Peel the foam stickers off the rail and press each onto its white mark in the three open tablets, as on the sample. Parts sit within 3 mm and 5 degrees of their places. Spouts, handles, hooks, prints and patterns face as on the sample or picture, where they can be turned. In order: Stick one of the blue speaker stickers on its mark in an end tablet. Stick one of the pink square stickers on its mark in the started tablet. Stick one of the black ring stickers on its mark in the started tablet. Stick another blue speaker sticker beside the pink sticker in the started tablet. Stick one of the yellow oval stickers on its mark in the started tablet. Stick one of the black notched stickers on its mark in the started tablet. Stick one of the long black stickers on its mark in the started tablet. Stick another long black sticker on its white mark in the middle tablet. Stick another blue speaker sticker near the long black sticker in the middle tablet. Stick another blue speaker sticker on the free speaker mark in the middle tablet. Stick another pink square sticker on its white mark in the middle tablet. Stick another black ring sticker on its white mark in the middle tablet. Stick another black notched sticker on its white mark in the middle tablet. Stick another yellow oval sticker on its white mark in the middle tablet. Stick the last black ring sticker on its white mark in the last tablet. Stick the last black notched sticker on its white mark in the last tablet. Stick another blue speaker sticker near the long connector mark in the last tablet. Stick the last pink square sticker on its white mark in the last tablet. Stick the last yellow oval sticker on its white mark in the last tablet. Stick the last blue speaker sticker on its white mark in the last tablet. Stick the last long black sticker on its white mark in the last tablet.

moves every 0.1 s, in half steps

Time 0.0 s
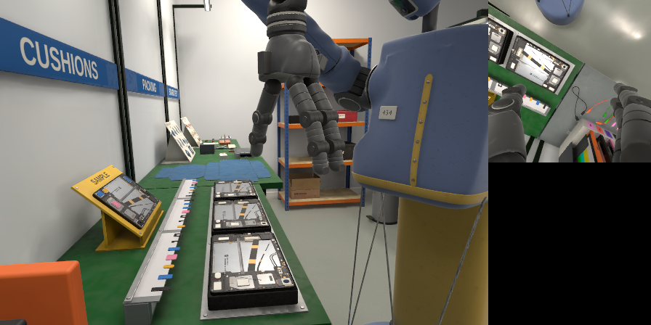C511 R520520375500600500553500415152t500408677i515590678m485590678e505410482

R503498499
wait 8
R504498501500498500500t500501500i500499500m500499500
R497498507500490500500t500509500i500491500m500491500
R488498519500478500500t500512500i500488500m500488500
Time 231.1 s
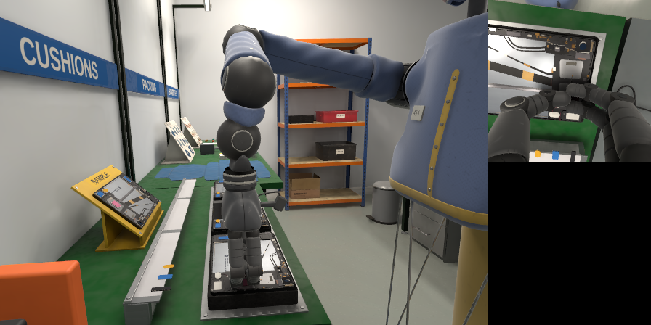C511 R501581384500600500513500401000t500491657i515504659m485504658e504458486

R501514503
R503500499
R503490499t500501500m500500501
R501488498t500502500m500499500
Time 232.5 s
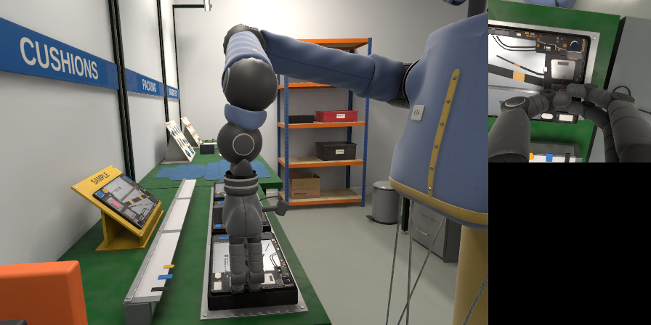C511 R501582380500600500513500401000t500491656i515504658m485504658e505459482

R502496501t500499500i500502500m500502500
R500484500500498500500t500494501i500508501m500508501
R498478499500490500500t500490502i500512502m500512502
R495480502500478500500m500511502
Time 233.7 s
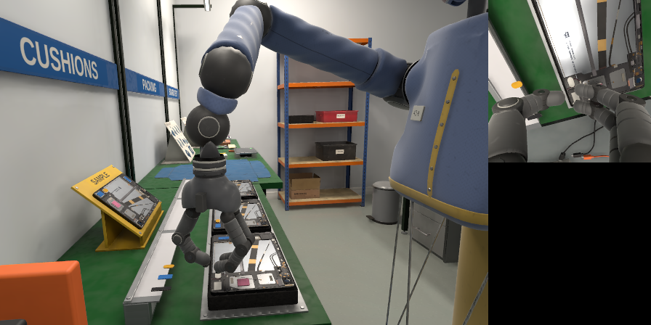C511 R486575386500600499598500480014t500481659i515517660m485518661e510441483

R465494512500412500500
R463494513500412500500e517468485
R463494513499410502500e518468481
R465494512499410502500e518472481
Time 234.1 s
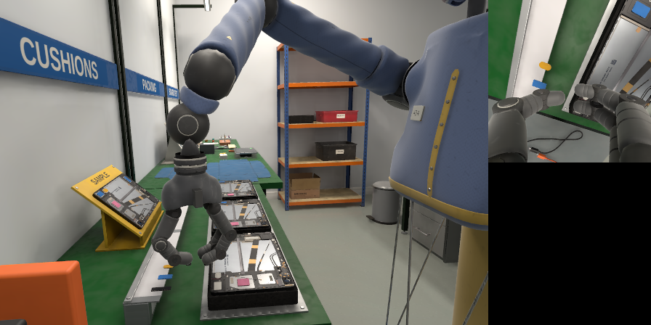C511 R478574389501600499588500547014t500481659i515517660m485518661e514433480

R465496512500412500500e518478477
R463496511500412500500e517480474
R465498512500412500500e516484470
R465498512500414500500
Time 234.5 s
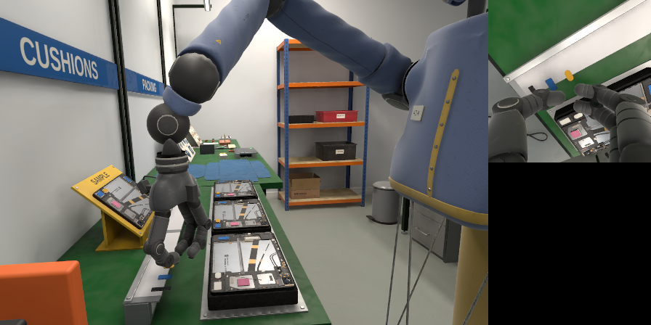C511 R469574392502600500539499592014t500481659i515517660m485518661e519427474

R468498511500420500500e501508487
R473496509500432500500e484526507
R482500508500452500500e480532512
R490500503500472500500e484528509
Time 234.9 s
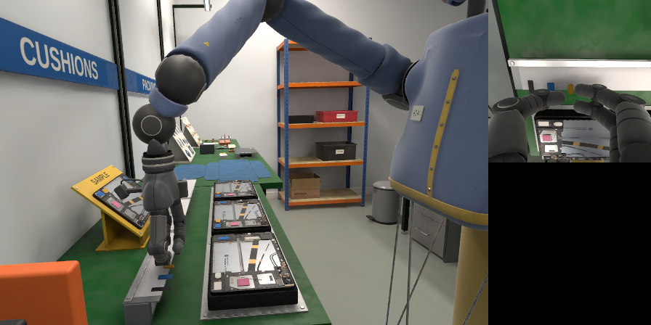C511 R464574394503600501494500600014t500481659i515517660m485518661e517430474

R497500501500488500500
hold
hold
hold
hold
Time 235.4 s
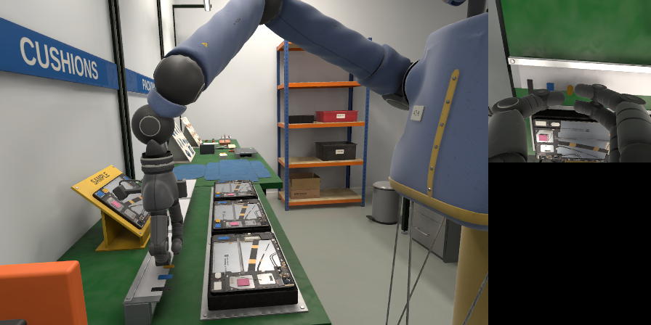C511 R463574394503600501491500600014t500481659i515517660m485518661e517431475

R503508499e492520499
R503518499e486530503
R503520499e483534504
R502516501e484532502
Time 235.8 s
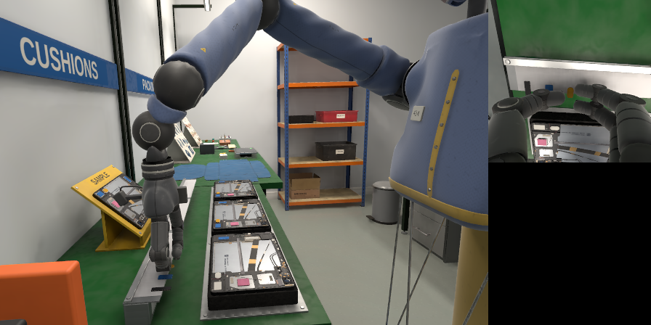C511 R463578394503600501491500600014t500481659i515517660m485518661e514435476

R503510499e488526504
R503506499e488526504
R503502499e491520501
Ri500501500
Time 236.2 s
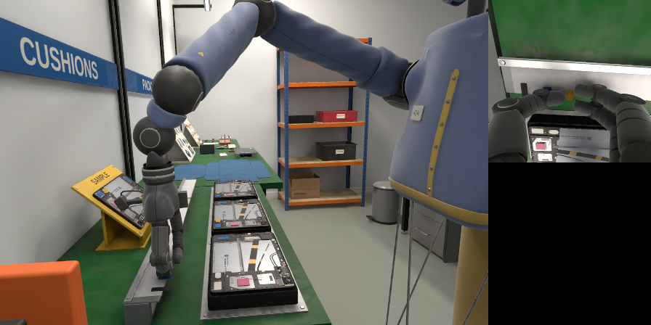C511 R463579394503600500491500600014t500481659i515516660m485518661e512439478

hold
hold
R503500499t500504500i500497500m500495499
Rt500505500i500496500m500494499
Ri500496501
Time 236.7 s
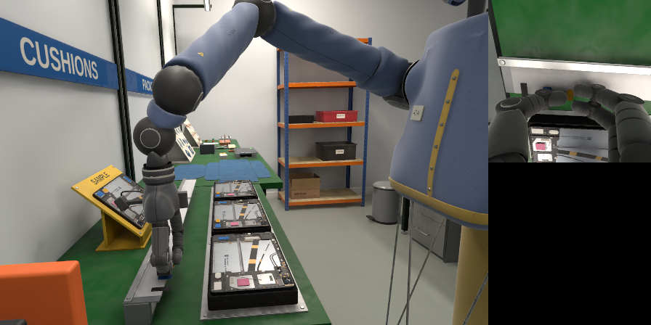C511 R463580394503600501491500600006t500485658i515514659m485514660e512439478

Rt500504500i500496501m500495500
Rt500500501i500499501m500501500
Rt500500499i500500499m500499499
R503500497
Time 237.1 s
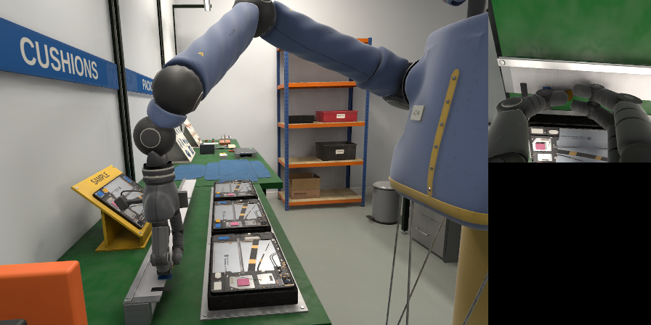C511 R463580394503600501491500600005t500486658i515513659m485513660e512439478

R503492497t500501499i500498499m500497499
R503482497i500498500e495510507
R508476497500510500500e489518517
R516478498500524500500t500502499m500498499e488516519
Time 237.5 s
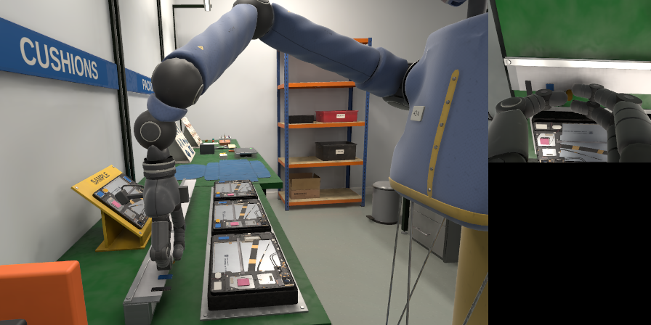C511 R464576394503600500497500600005t500485658i515513660m485512660e511440480

R526482495500546500500
R539484489502564501500e492512514
R546488488501576503500e493512512
R549490485501584503500e490520515
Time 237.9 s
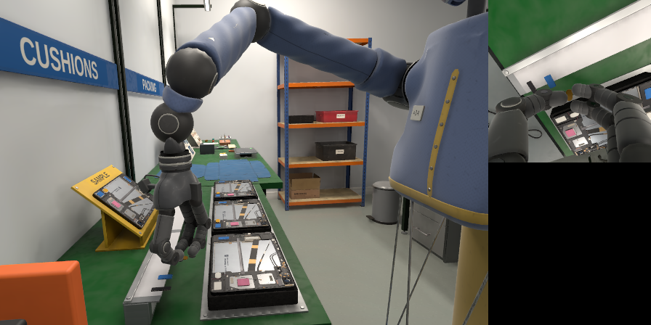C511 R473573392501600499546500589005t500485658i515513660m485512660e510441485

R551492486500588500500e486530514
R551494486500588500500e486536509
R549496485502586501500e488536504
R549498485503582499500e490532498
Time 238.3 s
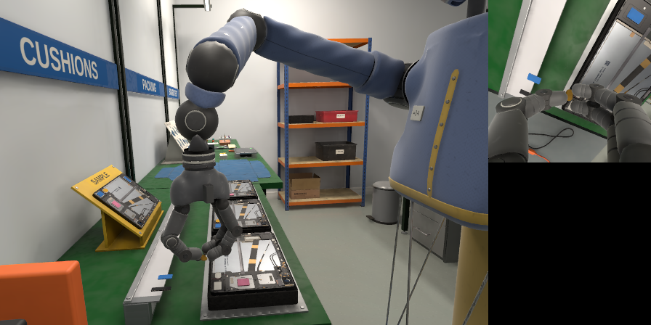C511 R483572389500600500591501540005t500485658i515513660m485512660e507447489

R541498488501570498500
R527498491500548500500
R517498496502526501500
R508498497503510499500
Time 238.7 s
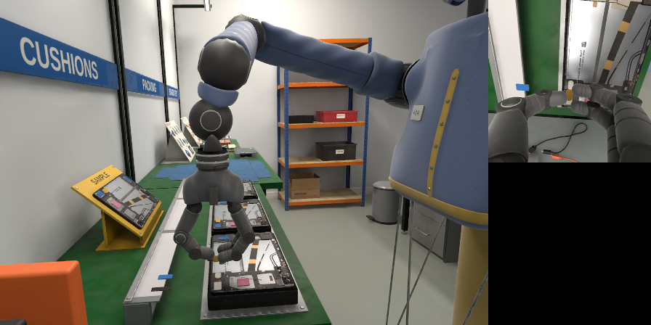C511 R488572388499600500600501510005t500485658i515513660m485512660e506451489

R503498497
hold
hold
R502510501
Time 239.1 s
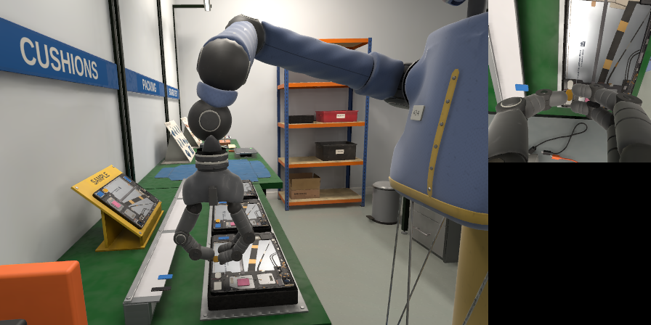C511 R488572387500600501600500510005t500485658i515513660m485512660e506451488

R503524503
R502530505
R502528505497502501500
R503522503
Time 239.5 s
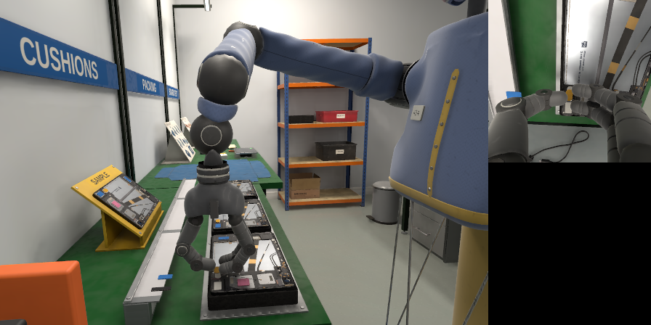C511 R488579389500600500600500509005t500485658i515513660m485512660e504455490

R504516501
R503510499
R503506499
R503502499m500499500
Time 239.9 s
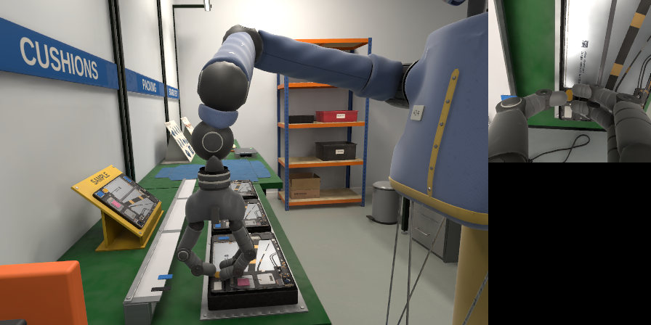C511 R489581389500600499600500509005t500485658i515513660m485512660e504457490

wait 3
Rt500501500i500499500
Rt500499500i500501500m500501500
Rt500497500i500503500m500502500
Rt500496500i500504500m500504500
hold
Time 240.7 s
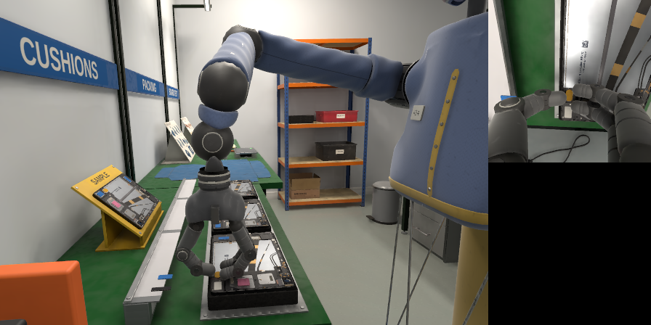C511 R489582389500600499600500509009t500483658i515514659m485514660e504457490

Ri500503500
Rt500498501i500502501m500503501
Ri500502501
hold
R501498498m500502501
R501492498
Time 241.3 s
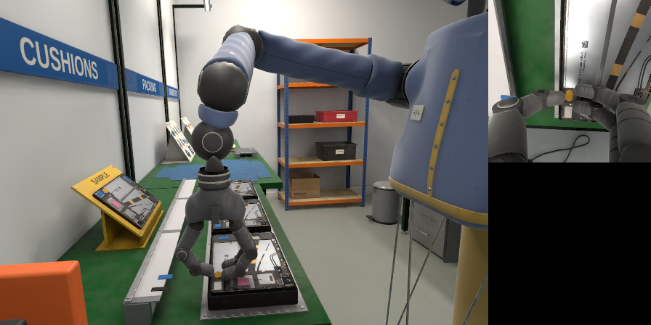C511 R488581389500600499600500509014t500481659i515517660m485517660e504457490

R503490499t500499500
R503492499t500500499
Rt500501500
Rt500501500m500500499
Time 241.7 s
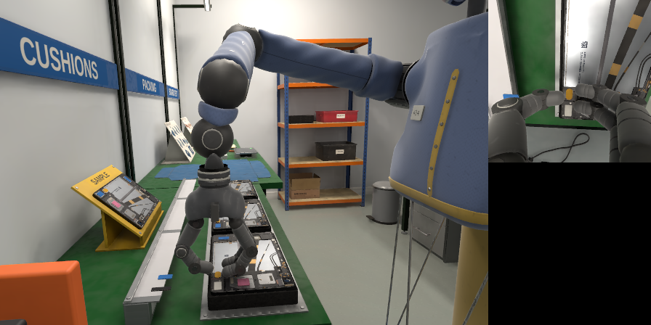C511 R488580389500600499600500509014t500481659i515518660m485518660e504457490

hold
Rt500504500i500496500m500495500
Rt500505500i500495500
Ri500495500m500495500
Rt500504500i500495500m500495500
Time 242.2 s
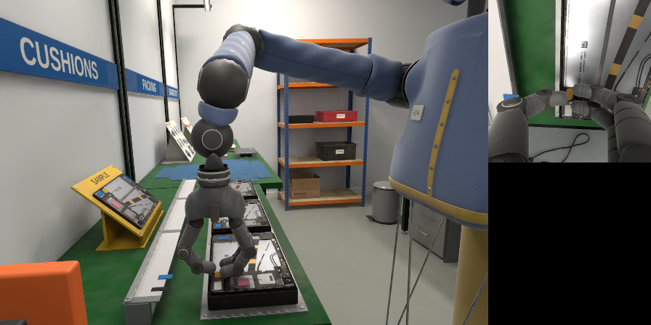C511 R488580389500600499600500509005t500486659i515513660m485513660e504457490

Rt500503500i500495500m500495500
Rt500504500i500495500m500495500
Rt500504500i500496500m500496500
Rt500500499i500499499m500499499
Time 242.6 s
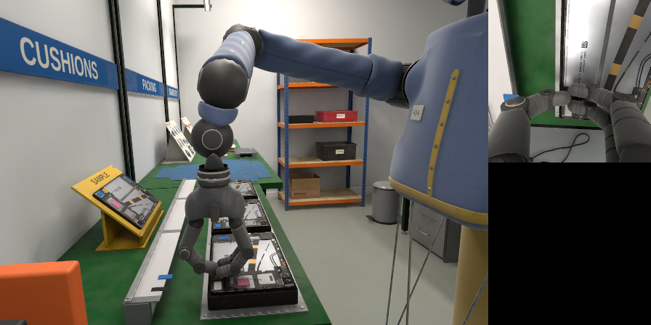C511 R488580389500600499600500509000t500490658i515507660m485507660e504457490

Rt500501499i500498499m500498499
R503500499t500501499
R503502499
R503506499m500499500
R501510498
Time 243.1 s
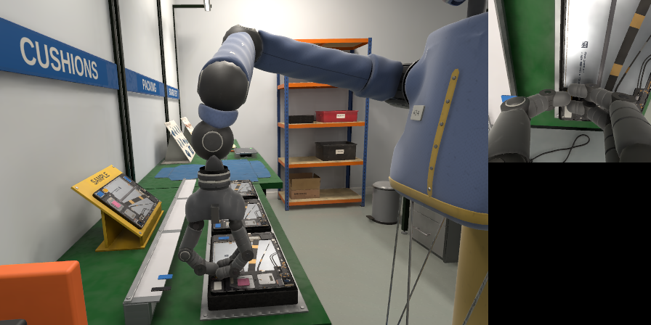C511 R489581389500600499600500509000t500491658i515506659m485506659e504457490

R501514498
R503520499
R503522499
hold
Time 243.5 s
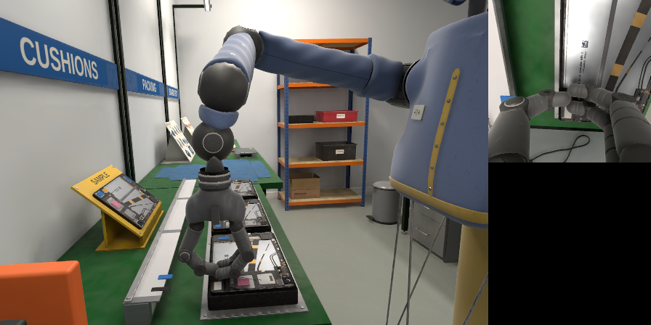C511 R489582389499600499600501509000t500490656i515506658m485506658e504458490

hold
R501502498t500500502i500501502m500501502e503496493
R501484498502498501500t500496502i500505502m500505502e505486493
R497474497502488501500t500491501i500510501m500510501e505482498
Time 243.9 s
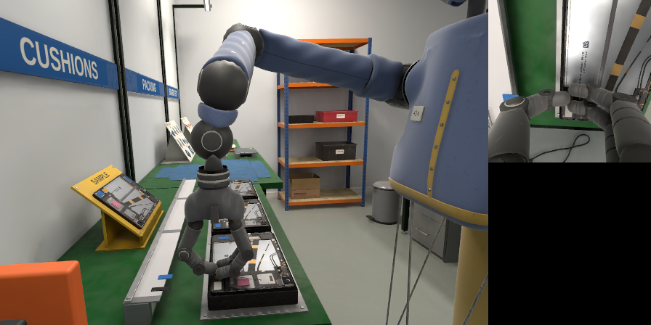C511 R488580389500600500599500511000t500488658i515509660m485509660e504456489

R491470496500476500500t500491501i500511501m500511501e506478496
R478474496500454500500e508474490
R466480493500432500500m500504500e511472483
R457486489498420499500e514470475
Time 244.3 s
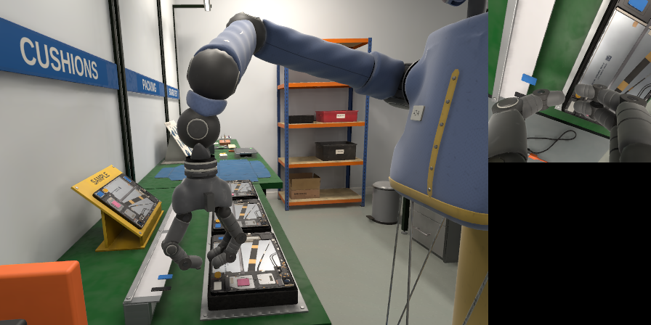C511 R482575388500600499587500550015t500481659i515518660m485518660e506450487

R455490489498414499500
R454490490499412502500
R454492490499412502500e523464453
R455494489498414499500e525466448
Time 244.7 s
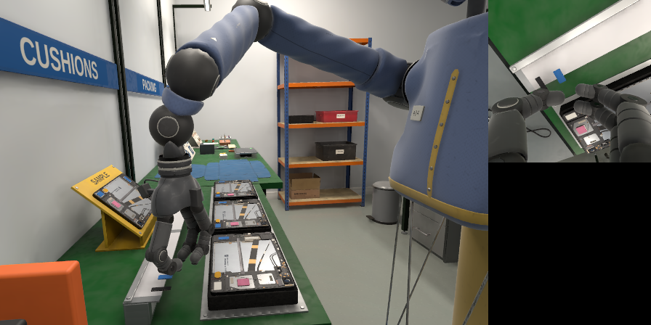C511 R471574386502600499536500593015t500481659i515518660m485518660e511442479

R459496490500420500500
R464498492500434500500
R476500495500454500500e500516483
R488500497499474502500e492524499
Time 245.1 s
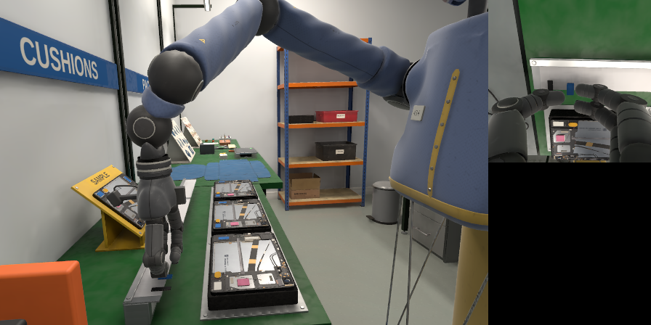C511 R464575384503600500493500600015t500481659i515518660m485518660e514439471

Re493518502
hold
R505498498500500500500
hold
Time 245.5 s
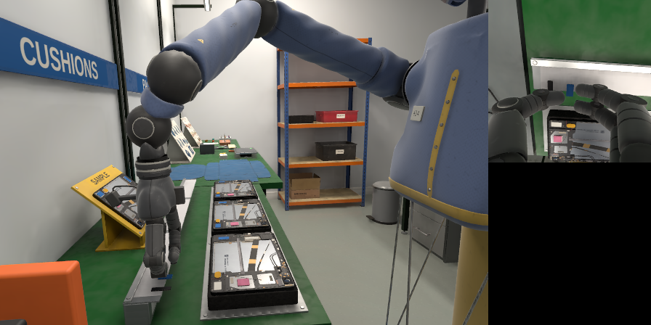C511 R464575384503600500491500600015t500481659i515518660m485518660e513440472

hold
R502508501
R502518501e487532499
R501520498e485538500
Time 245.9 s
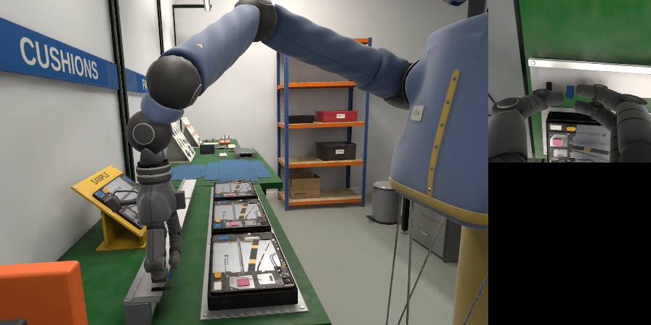C511 R464577384503600500491500600015t500481659i515518660m485518660e512443472

R501516498e489532500
R503510499e493524497
R502504501
R503502499
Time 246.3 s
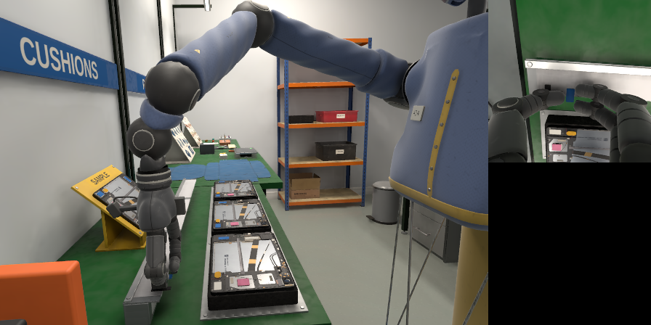C511 R464579384503600500491500600015t500481659i515518660m485518660e511447473

hold
Rt500499500
hold
Rt500505500i500497500m500496500
Ri500496500m500495500
Ri500496501m500495500
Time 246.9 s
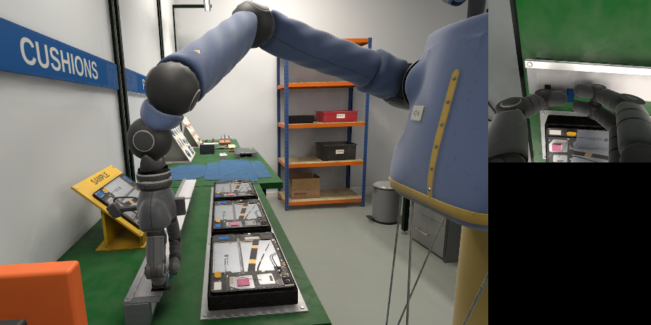C511 R464580384503600500491500600008t500485658i515515659m485515660e511447473

Rt500503500i500496501m500499500
Rt500498501i500501501
R503502499t500500499i500500499m500498499
R503500499
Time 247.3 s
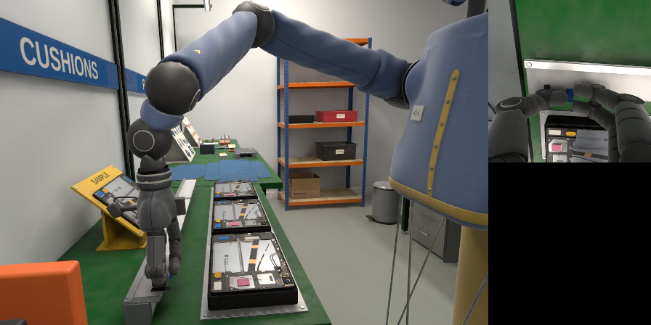C511 R464580384503600500491500600007t500485658i515515659m485514660e511447473

R503492499i500499500
R503482497500502500500t500501500m500498499
R510476497500512500500
R516476498500524500500
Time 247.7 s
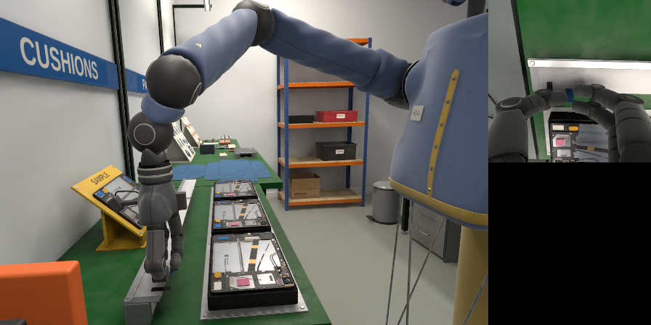C511 R465576384503600500497500600007t500485658i515514659m485514660e511445474

R527480496500546500500
R540484490500568500500
R548488489502580501500e482538523
R550492488502586501500
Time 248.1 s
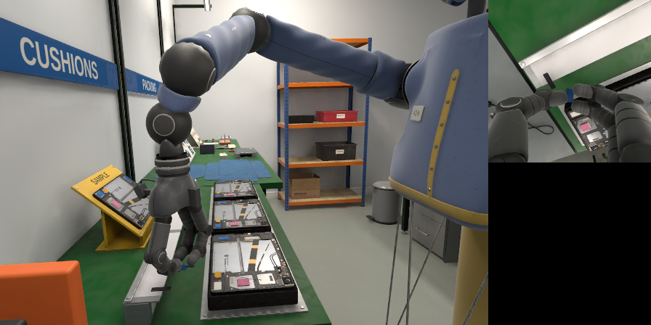C511 R474573382501600499549500587007t500485658i515514659m485514660e508449480

R550494488502586501500
R550494488502584501500
R548494489502584501500
R546498488502580501500
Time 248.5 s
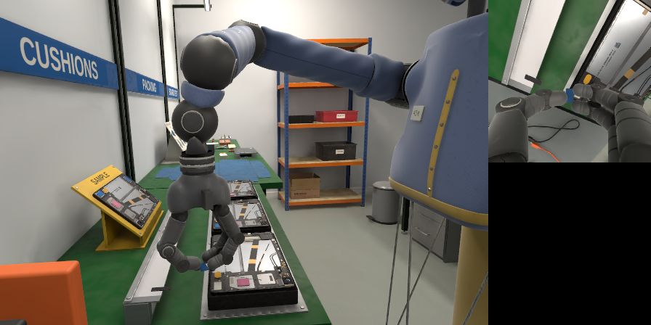C511 R484572380500600499592501540007t500485658i515514659m485514660e506456483

R541498488501568498500e497518492
R529498492501548498500e504492489
R517498496502528501500e507484488
Re506488491
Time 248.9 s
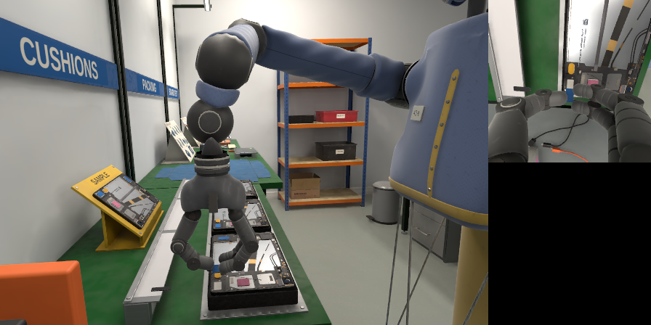C511 R489572379499600500600501509007t500485658i515514659m485514660e506456481

hold
hold
hold
R502510501e501498496
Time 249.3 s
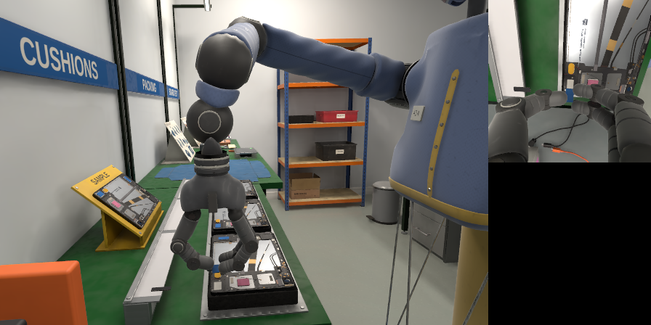C511 R489573379500600500600500509007t500485658i515514659m485514660e506454481

R501524503498500499500e505488493
R503528503
R502526505
R502524505
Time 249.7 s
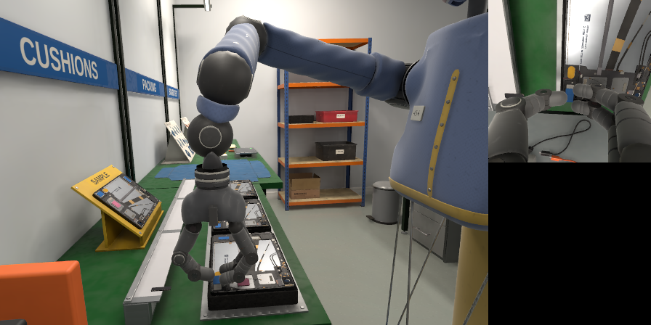C511 R489579380500600500600500509007t500485658i515514659m485514660e507454480

R501518503
R502510501
R503506499
hold
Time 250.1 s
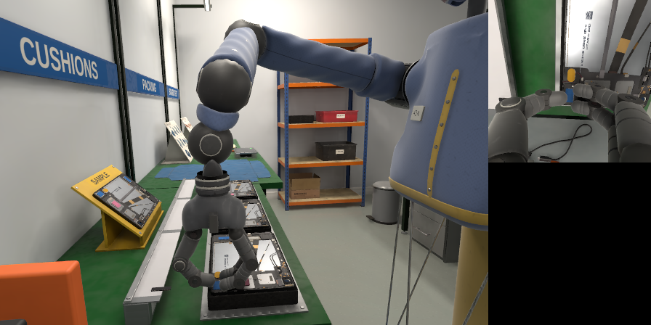C511 R489582380500600500600500509007t500484658i515514659m485514660e506456481

hold
Rm500499500
Rt500501500
Rt500499500i500501500m500501500
Rt500497500i500502500m500502500
Rt500496500i500504500m500504500
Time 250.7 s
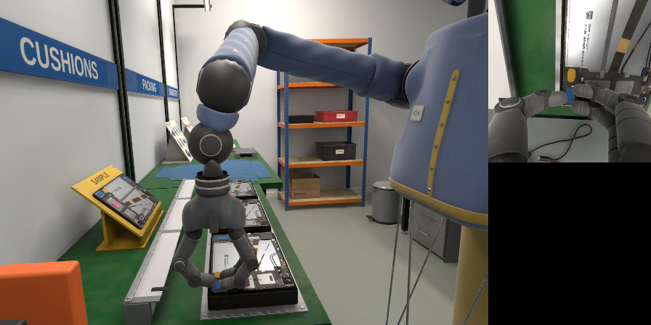C511 R489582380500600499600500509009t500483658i515515659m485515659e506456481

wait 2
Rm500502501
Ri500502501m500502501
Rt500499501
R503496499t500499501
R503492499m500502501
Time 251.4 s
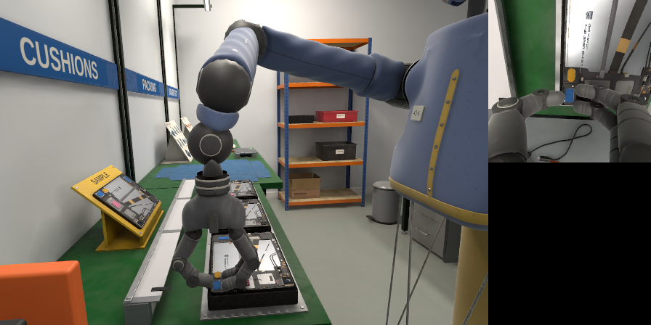C511 R489581380500600500600500509015t500480658i515518660m485518660e506456481

R503490499i500500501
Ri500499500m500499500
Rm500499500
hold
hold
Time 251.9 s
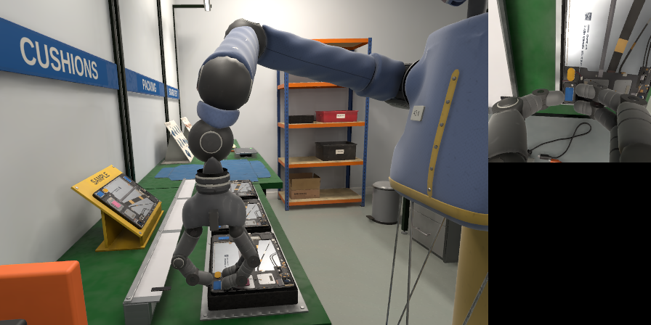C511 R489580380500600500600500509016t500480659i515518660m485518660e506456481

Rt500505500i500495500m500495500
hold
Rt500505500i500495500m500495500
Rt500504500i500495500m500495500
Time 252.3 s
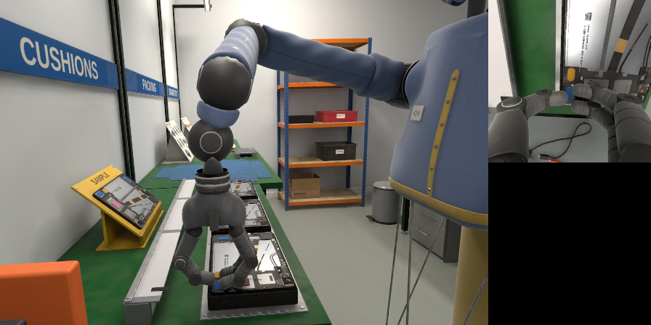C511 R489580380500600500600500509005t500485659i515513660m485513660e506456481

Rt500504500i500495500m500495500
Rt500504500i500495500m500495500
Rt500504500i500496500m500496500
Rt500501499i500499500m500499500
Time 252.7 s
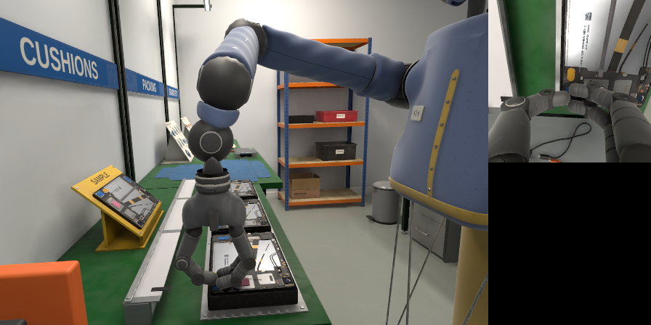C511 R489580380500600500600500509000t500490659i515508660m485507660e506456481

Rt500501498i500498499m500498499
Rt500501499
hold
R501500498t500501500
R503504499
R502508501
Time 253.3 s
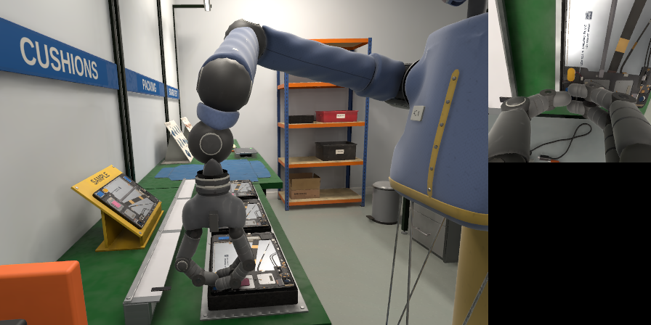C511 R489581380500600500600500509000t500491658i515506659m485506659e506456481

R502512501
R502520501
R503522499
R503522499
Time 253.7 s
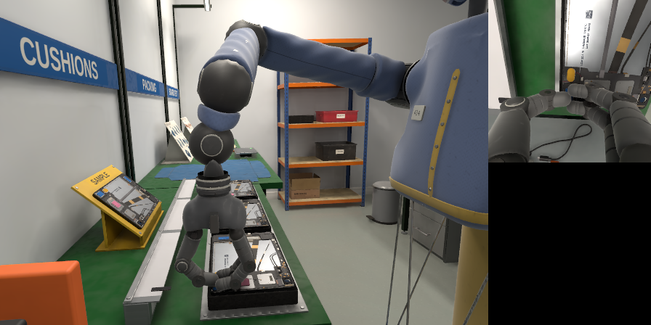C511 R489582380500600499600500509000t500491656i515506658m485506658e506457480

hold
hold
R502502501t500500502i500501502m500500502
R500486500503498499500t500496502i500504502m500504502
R496476499501490498500t500492501i500509501m500509501
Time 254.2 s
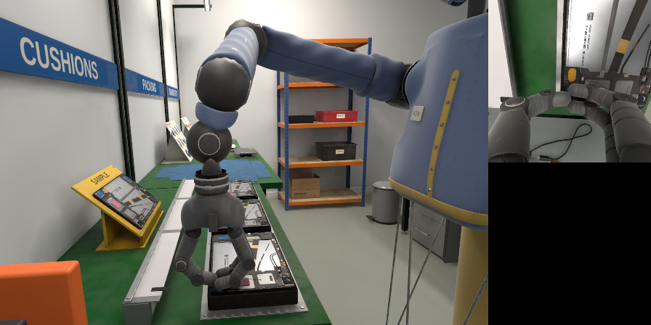C511 R489580380501600500599499511000t500489658i515509659m485508660e506456480

R491470496500476500500t500492501i500509501m500509501
R479474494499454502500e512468485
R467480491497432501500m500503500e515466478
R458484487498420499500e517468472
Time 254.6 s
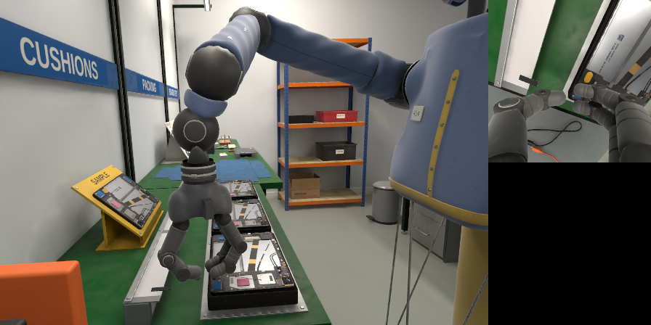C511 R483576378501600499587500550011t500482659i515516660m485516660e509449478

R455490489498414499500
R453492488498412499500
R453494488498410499500
R455494489497412501500
